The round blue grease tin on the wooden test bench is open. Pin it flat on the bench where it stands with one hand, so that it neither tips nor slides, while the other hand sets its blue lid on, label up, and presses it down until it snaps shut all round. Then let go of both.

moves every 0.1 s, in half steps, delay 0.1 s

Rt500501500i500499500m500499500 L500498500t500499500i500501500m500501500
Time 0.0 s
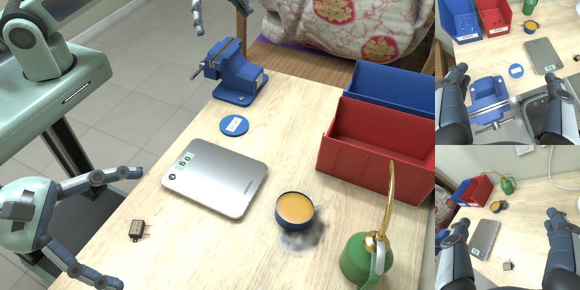C547 R460593303586550508487538408126t500425646i512574647m488574647e390568315 L497589438542573446423497437126t500575645i512426647m488426647e450554465

R510500504499498499500t500512500i500488500m500488500 L500500492501498501500t500488500i500512500m500512500
R527500513497494497500 L502502482503498503500t500488500i500512500m500512500
R555502525493486493500t500504501i500499500m500499500 L503510463506494506500t500490500i500511500m500511500
R586506539489480491500t500507501i500496501m500496501 L506520446508490509500t500493500i500504500m500504500
R607512549485474487500t500500499i500498499m500498499 L507532435510488510500i500504500m500504500
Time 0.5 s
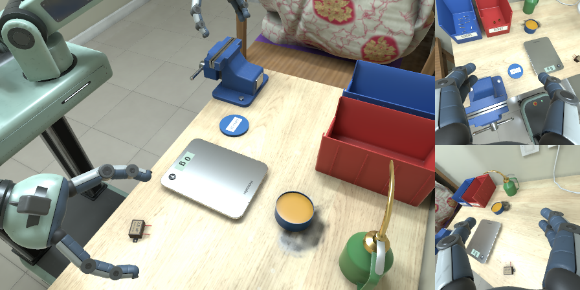C547 R464594305587549510490537407111t500435646i512564647m488564647e392569315 L498590436541574448424497436107t500563646i512439647m488439647e450554462

R618518555483472486500i500497499m500497499 L507544435513486510500t500503500
R619524557483472483500t500499500i500501500m500501500 L505554439513486510500t500496502i500509501m500509501
R619528557483472483500t500511501i500493501m500493501 L505560445513486510500t500499500i500502500m500502500
R617536557483472483500t500501500i500499500m500499500 L505566451511486509500t500490500i500507500m500507500
R615542555485474481500t500505500i500494500m500494500 L505570456513486510500t500501498i500498499m500498499
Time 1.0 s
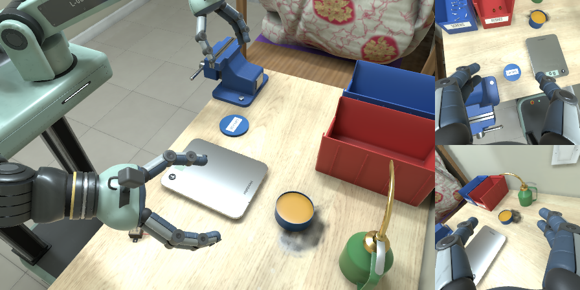C547 R489598317588541523513524404100t500442647i512559648m488559648e412574316 L499601423540582459431497428095t500558647i512446647m488446647e451558448

R612552552485474481500t500495499i500503499m500503499 L503572460513484510500t500502498i500496499m500496499
R608558551483474480500 L503572466513484510500t500504499
R604568549483474480500 L502574470511484509500
R600576548485476479500 L502576473511484509500i500499500m500499500
R593588544483476477500 L502578476513484507500
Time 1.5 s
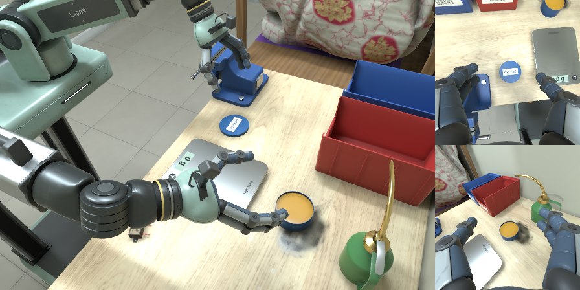C547 R510608327588533534532512406105t500438646i512561647m488561647e434587317 L500614416538587469438499421099t500559645i512443646m488443646e452567437

R584596541483476477500 L500578477514484509500
R572600533483478477500 L502574482513486507500
R558600528486480480500 L500570483511486509500
R542588518489484483500 L500558489508490506500
R528570512492488486500 L499544493507492504500
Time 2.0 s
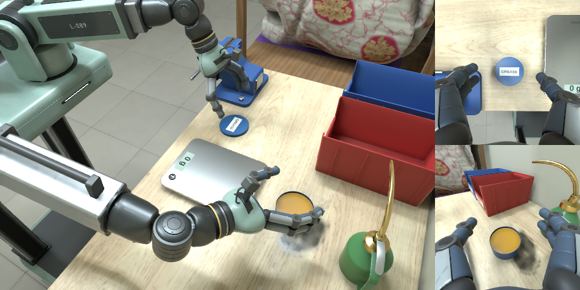C547 R527629336586524546548494413106t500437646i512561647m488561647e451607318 L500632412536592482448503415099t500559645i512442646m488442646e454577428

R515544507493492490500 L499528496504494501500
R507522504
hold
hold
hold
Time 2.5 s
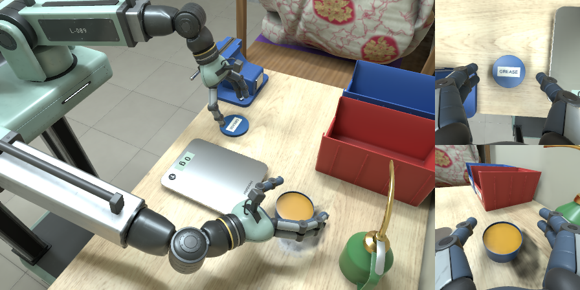C547 R530636337585521549552488415106t500437646i512561647m488561647e456618317 L500637411535592485451505413099t500559645i512442646m488442646e454581425

hold
hold
R499496499 L500496500
hold
hold
R500496500
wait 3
R501508501 L504508499506500509500
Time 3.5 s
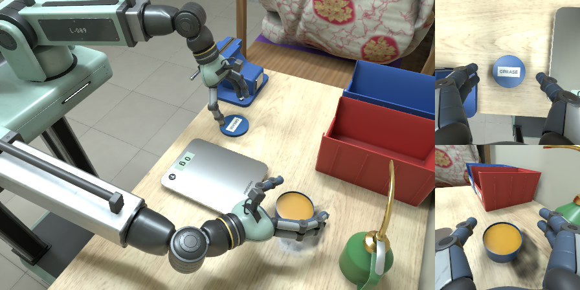C547 R530636337585521549552488415106t500437646i512561647m488561647e456617317 L500636411535592485451505413099t500559645i512442646m488442646e454581425

R501516501 L510518496508500517500
R503530503 L516532493514500528500
R503538503 L517542492515500536500
R501544501 L516548493516498537500
R501544499 L511548494516498537500
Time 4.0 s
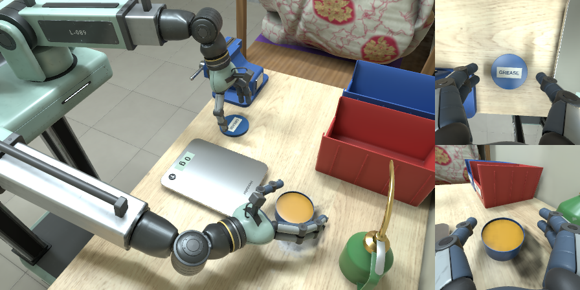C547 R531640337585521549552488415106t500437646i512561647m488561647e457621317 L502641411523597491450504413099t500559645i512442646m488442646e463582422

R504538496 L509542497515498533500
R504532493 L504534499512500527500
R506522492 L501526499
R504514490 L501518499503500509500
hold
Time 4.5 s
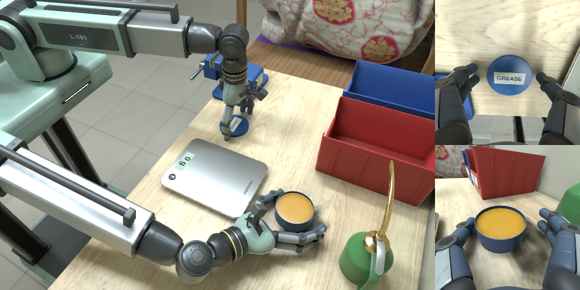C547 R531648337585521549552488415106t500437646i512561647m488561647e458628316 L503650410502600500450501413099t500559645i512442646m488442646e478588416

L500504500
hold
hold
Rm500493500
Rm500486502 Lt500499500
Rm500486502
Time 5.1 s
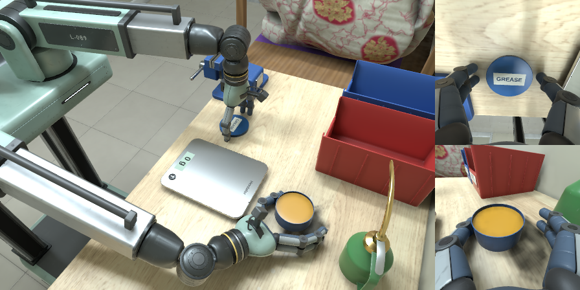C547 R532649336585521549552488415104t500437646i512561647m488557647e458628315 L503651410500600501450501413099t500559645i512442646m488442646e479589416

Rm500486501
Rm500486500
Rm500486499 Lt500499501i500501501m500501501
Rm500488499
Rm500492499
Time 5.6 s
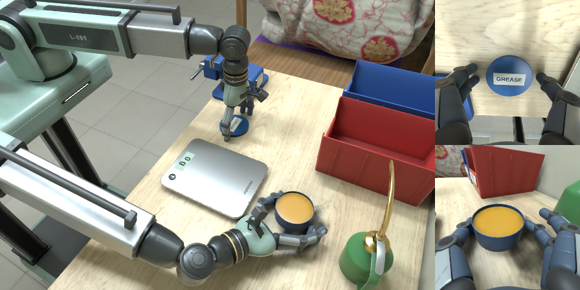C547 R532649336585521549552488415095t500437646i512561647m488537648e458628315 L503650410500600501450501413100t500559645i512442646m488442646e479589416

hold
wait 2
Rm500498499
Rm500497498 Li500501500m500501500
Rm500496498
Lt500495500i500504500m500504500
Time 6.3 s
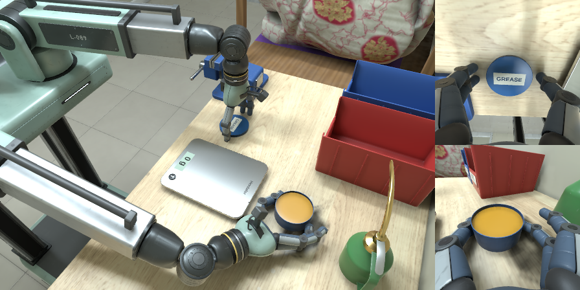C547 R532649336585521549552488415091t500437646i512561647m488529646e458628315 L503650410500600501450501413099t500559646i512443647m488443647e479588416

Rm500497500
Rm500497501 Lt500497500i500499500m500499500
Rm500498502 Lt500496500i500503500m500503500
Lt500493501i500506501m500506501
L500502500t500491501i500507501m500507501
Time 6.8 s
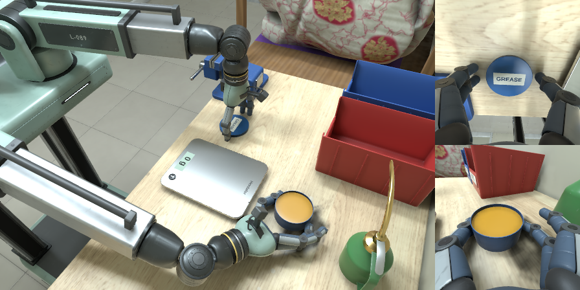C547 R532649336585521549552488415091t500436645i512561647m488529647e458628315 L503650410500600501450501413096t500557645i512444647m488444647e479589416

Lt500491501i500507501m500507501
hold
Lt500494500i500505500m500505500
hold
Lt500494500i500505500m500505500
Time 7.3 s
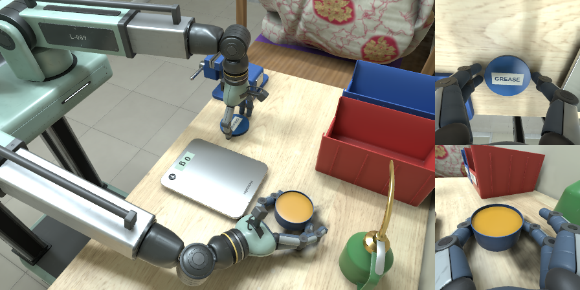C547 R532649336585521549552488415091t500436645i512561647m488529648e458628315 L503650410500600501451501413085t500551646i512449647m488449647e479588416

Lt500497500i500503500m500503500
Lt500494500i500502500m500507500
Lt500492500
hold
Lt500492500m500505500
Lt500492500
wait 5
L500502500t500495500m500504500
L500498500
L500488500
L500476497
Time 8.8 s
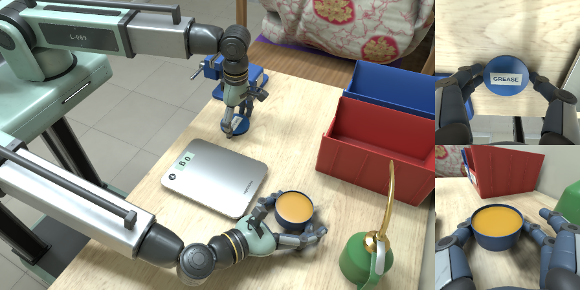C547 R532649336585521549552488415091t500436645i512561647m488529648e458628315 L503650410500600501451501413079t500546646i512450647m488450647e479588416

L504458485499502499500t500496500
L510446468497506497500
L522442439494512494500
L531446414493518493500
L538456396490522490500
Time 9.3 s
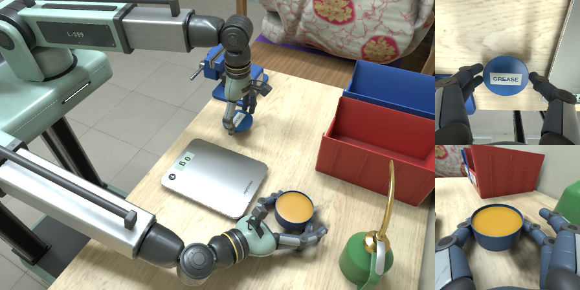C547 R532649336585521549552488415091t500436645i512561647m488529648e458628315 L505642404502600499447500415078t500546646i512451647m488449646e480582413

L540466386489524489500
L543474383490524487500
L541478382490524487500
L543484380490524487500
L543486380489524486500
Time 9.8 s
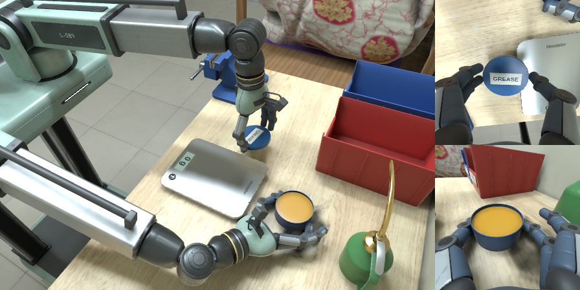C547 R532649336585521549552488415091t500436645i512561647m488529648e458628315 L514636381509599492434500425078t500546646i512451647m488449646e485577397

L543490380489524486500
L543492380490524484500
L543496380490524484500
L543500383492524486500
L538502393493518487500
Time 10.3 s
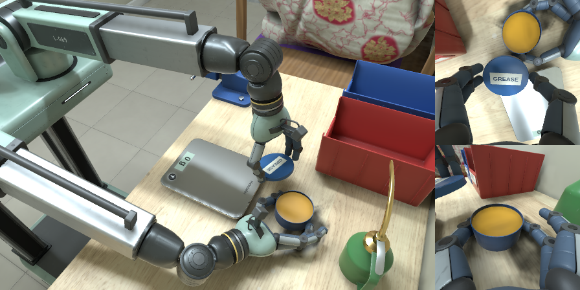C547 R532649336585521549552488415091t500436645i512561647m488529648e458628315 L523634356517597483422502437078t500546646i512451647m488449646e491576380

L534506406494512491500
L525508428
L518512449
L509508472
hold
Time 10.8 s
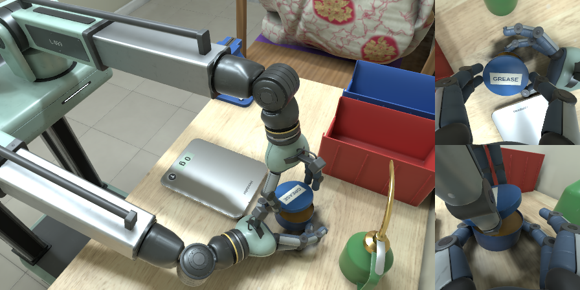C547 R532649336585521549552488415091t500436645i512561647m488529648e458628315 L529636340520596479418504443078t500546646i512451647m488449646e496578366

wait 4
L500498500
hold
hold
L499506501
L497512500
L497518500
L497516500
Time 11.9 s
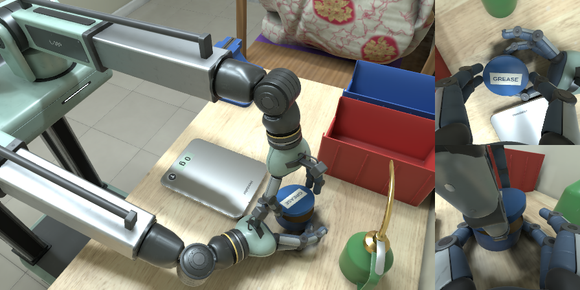C547 R532649336585521549552488415091t500436645i512561647m488529648e458628315 L530637339520596479418504443078t500546646i512451647m488449646e496580365

L501512499
L503506497
L504504496
L504504496
hold
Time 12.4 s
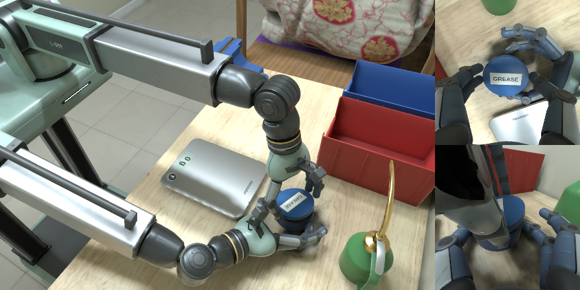C547 R532649336585521549552488415091t500436645i512561647m488529648e458628315 L530640338520596479418504443078t500546646i512451647m488449646e497582365

hold
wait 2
Lt500498500m500502500
Lt500501500m500501500
Lt500502500i500498500m500498500
Lt500504500i500495500m500496500
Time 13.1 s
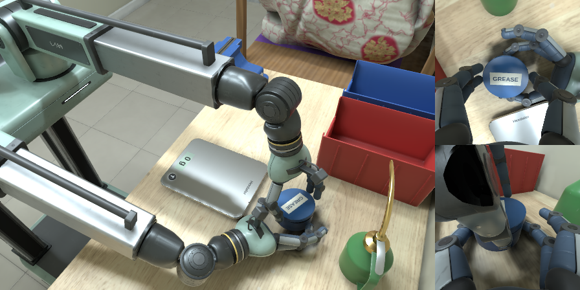C547 R532649336585521549552488415091t500436645i512561647m488529648e458628315 L530641338520596479418504443079t500546646i512452647m488449646e497583364

Lt500507500i500495500m500497500
Lt500507500
hold
hold
Lt500502499
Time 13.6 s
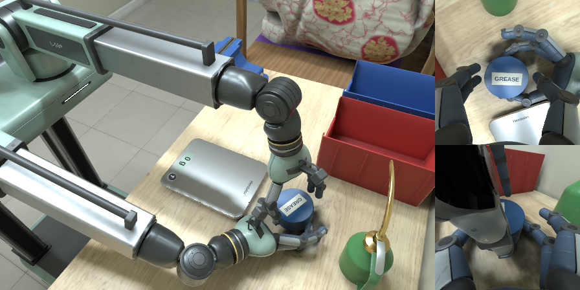C547 R532649336585521549552488415091t500436645i512561647m488529648e458628315 L530641338520596479418504443090t500553646i512447647m488446646e497582364

hold
hold
Li500499500
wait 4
L500502500503490497500
L499504501506478494500
L499508501507468493500
L499508501509466492500
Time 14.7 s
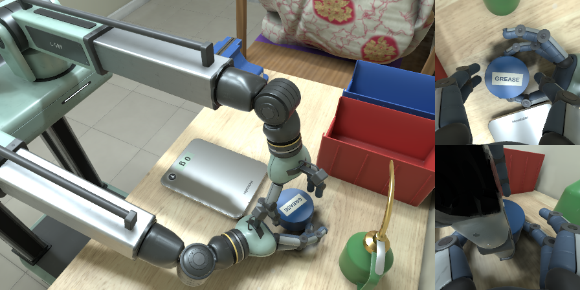C547 R532649336585521549552488415091t500436645i512561647m488529648e458628315 L530641338522596481421506439092t500555645i512446647m488446646e496583363

L500506500507470493500
L500504500506474492500
L499502499
hold
hold
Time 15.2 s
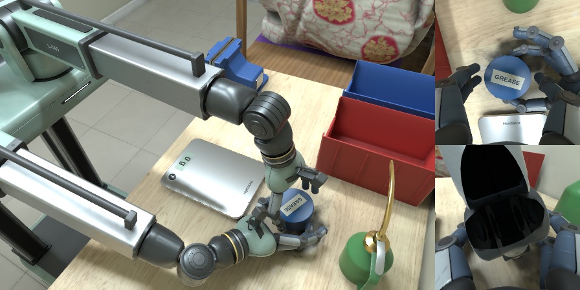C547 R532649336585521549552488415091t500436645i512561647m488529648e458628315 L531643338530595490435513425092t500555645i512446647m488446646e492585359

hold
Lt500494501m500505501
hold
Lt500494501m500505501
Lt500494500m500505500
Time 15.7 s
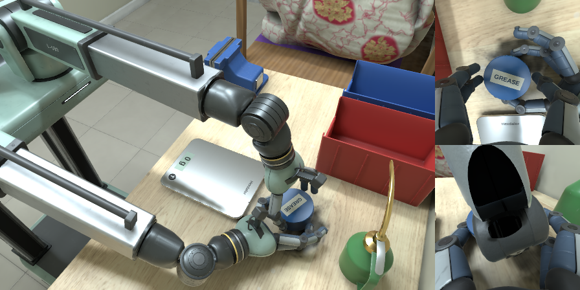C547 R532649336585521549552488415091t500436645i512561647m488529648e458628315 L530643338530595491436513424086t500551646i512446647m488450647e492585358

Lt500494500m500505500
Lt500494500
Lt500494500
hold
Lt500494500
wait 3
L500496503499500501500
L503494503493500507500
L507494502487500513500
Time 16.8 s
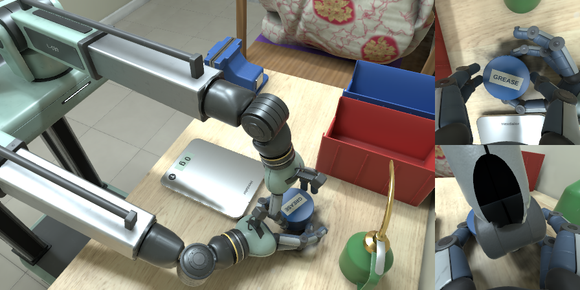C547 R532649336585521549552488415091t500436645i512561647m488529648e458628315 L530643338530595491436513424082t500547646i512446647m488450647e492585358

L506498500
L503502500493500507500
L499504499
L500506500
hold
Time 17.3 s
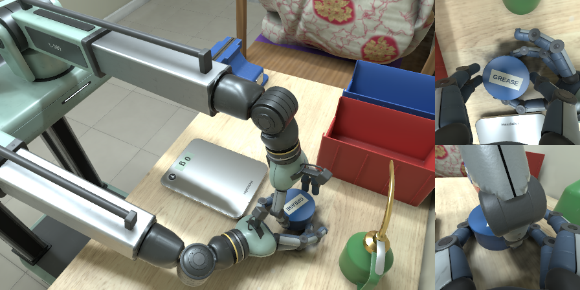C547 R532649336585521549552488415091t500436645i512561647m488529648e458628315 L531643338524596485435505424082t500547646i512446647m488450647e495584361

hold
Rm500501498
Rm500504498
Rm500505498
Rm500502499
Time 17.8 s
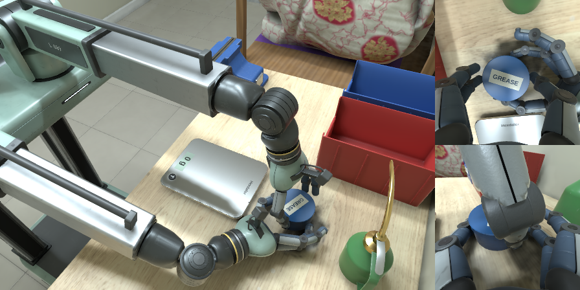C547 R532649336585521549552488415092t500436645i512561647m488530647e458628315 L531644338524596485435505424082t500547646i512446647m488449647e496585361

Rm500499500
Rm500497501
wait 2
Lt500498500m500503500
Lt500501500m500501500
Lt500502500i500498500m500498500
Lt500502500i500499500m500498500
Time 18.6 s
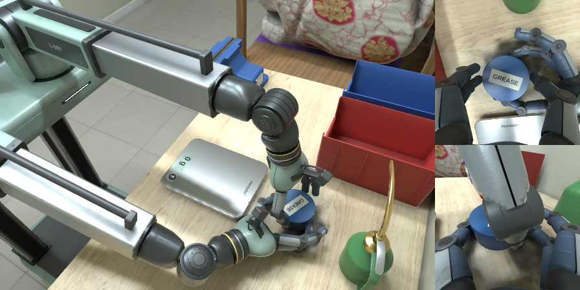C547 R532649336585521549552488415092t500436645i512561647m488530647e458628315 L531644338524596485435505424083t500548646i512446647m488449647e496585361

Li500501500m500498500
L497494500m500499500
L499484501t500505500i500501500m500499500
L499474501
L500468500t500505500
L500468500
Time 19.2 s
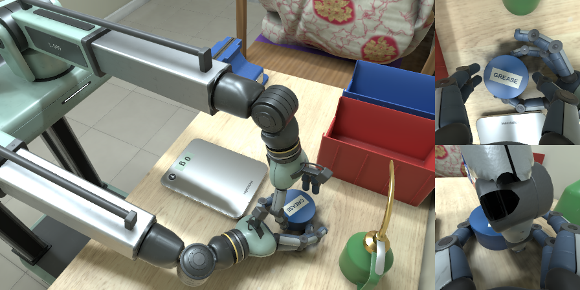C547 R532649336585521549552488415092t500437646i512561647m488530647e458628315 L531642338524596485435505424089t500552646i512446647m488447647e495584361

L500476500
Lt500501499
L499494501
hold
hold
L499496499499500499500t500487500i500511499m500511499
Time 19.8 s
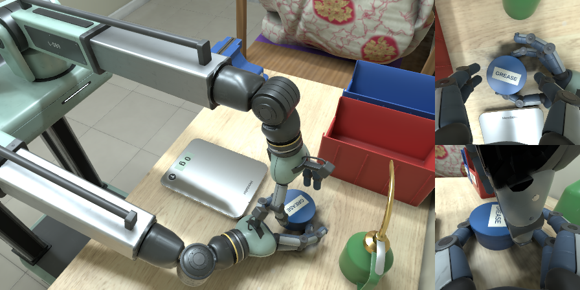C547 R532649336585521549552488415092t500437646i512561647m488530647e458628315 L531638338524596485435505424092t500555645i512446647m488447647e496580361

L500496500497500497500
L499496501497500494500i500511500m500511500
L497498503497500491500t500495500i500512500m500512500
L497500503497500491500t500497500i500511500m500511500
L499500501497500491500t500496500i500505500m500505500
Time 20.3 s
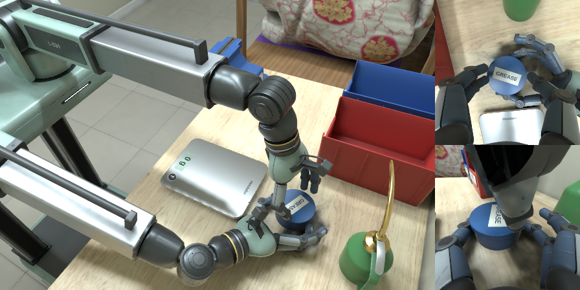C547 R532649336585521549552488415092t500437646i512561647m488530647e458628315 L531638338527595484435506424063t500542645i512462647m488462647e494580362

L499500501497500491500t500496500i500504500m500504500
L499500501496500490500t500495500
L499502501496500490500t500495500
L499502501496502490500t500499500i500501500m500501500
Lt500495499i500505499m500505499
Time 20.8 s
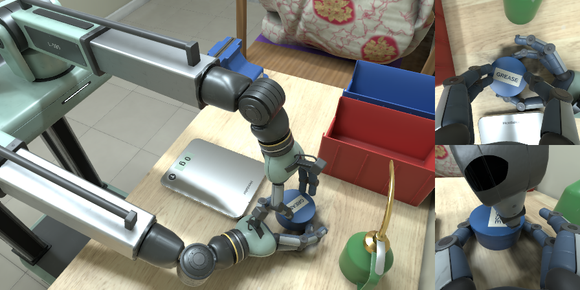C547 R532649336585521549552488415092t500437646i512561647m488530647e458628315 L531638339533592481436508424051t500536645i512467647m488468647e490582364

L499500501497500494500t500499500i500501500m500501500
L499502501t500494499i500504499m500504499
L499506501t500500501i500498501m500498501
L500508500
L500510500
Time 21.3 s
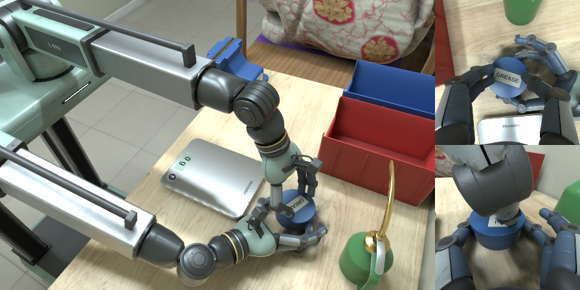C547 R532649336585521549552488415092t500437646i512561647m488530647e458628315 L531639339536591480436509424046t500532645i512469646m488470646e488584365

L500512500i500499500m500499500
L499516501
R500500500m500499500 L499522501
Rm500498499 L499528501
Rm500497499 L500532500
